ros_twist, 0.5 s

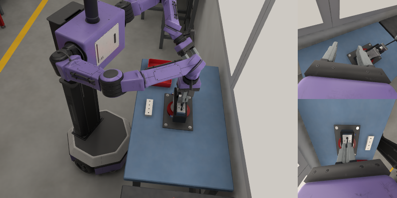R 586 -45 1070, -1 -1 -100, -82 -58 1, 4. L 532 204 1085, 80 -18 -58, -21 -98 0, 60. Base. Camera 761 -841 1980, -26 59 -76, 87 48 7

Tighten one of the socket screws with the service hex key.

right_twist: {linear: {x: 0.000, y: 0.003, z: -0.001}, angular: {x: 0.00, y: 0.00, z: 2.22}}
right_gripper: {position: 0.000}
left_twist: {linear: {x: 0.000, y: 0.000, z: 0.000}, angular: {x: 0.00, y: 0.00, z: 0.00}}
left_gripper: {position: 0.060}
cmd_vel: {linear: {x: 0.000, y: 0.000}, angular: {z: 0.000}}
